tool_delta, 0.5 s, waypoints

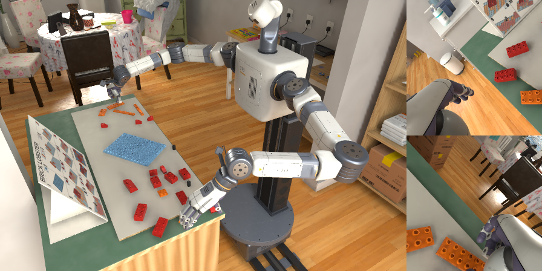R -498 852 1517, 0 100 0, -68 0 73, 27, tips 16 18 107, 16 76 108, 6 43 74, -10 40 66, -21 39 60. L -10 760 635, 0 100 0, 95 0 31, 96, tips 15 12 123, 21 -106 124, 4 -106 125, -13 -107 122, -28 -104 102. Base. Camera 888, 0 58 81, 100 1 0

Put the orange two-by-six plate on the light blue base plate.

R502500533499501499500t500500500i500500500m500500500r500500500l500500501 L500500500 B500500500
